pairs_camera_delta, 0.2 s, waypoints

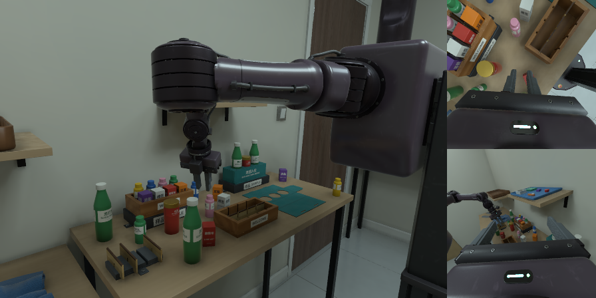R 372 -211 1128, -97 9 -22, -23 -11 97, 110. L -61 112 837, 5 84 54, 95 14 -29, 22. Base. Camera 458, 3 -98 -20

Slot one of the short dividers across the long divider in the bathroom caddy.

R: position x=+0 y=+0 z=+0 rotation rx=+0.1 ry=+0.0 rz=+0.0 | L: position x=-63 y=+7 z=-45 rotation rx=+4.0 ry=-16.5 rz=-3.6 | base forward=+0 left=+0 turn_left=+0.0
